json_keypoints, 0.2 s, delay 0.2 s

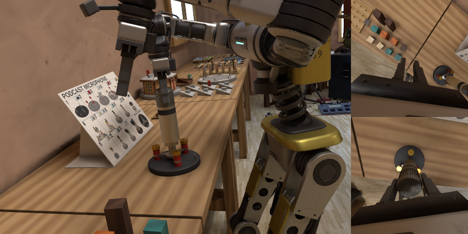R 354 -16 1044, 0 0 -100, -1 -100 0, 60. L 445 320 1148, 34 1 -94, 0 -100 0, 21. Base. Camera 392 945 1256, -6 -96 -28, -99 10 -13
{"right": {"points": [353.0, -16.4, 1163.8, 353.8, 23.6, 1043.9, 353.2, -56.2, 1043.8]}, "left": {"points": [404.0, 318.9, 1261.0, 445.2, 299.0, 1148.1, 445.1, 340.1, 1148.3]}, "base": [0.0, 0.0, 0.000]}

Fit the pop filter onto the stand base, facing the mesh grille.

{"right": {"points": [353.2, -16.1, 1170.3, 353.7, 26.9, 1050.3, 353.1, -59.2, 1050.3]}, "left": {"points": [404.2, 318.7, 1260.7, 445.3, 298.9, 1147.9, 445.1, 339.9, 1148.1]}, "base": [0.0, -0.1, 0.000]}
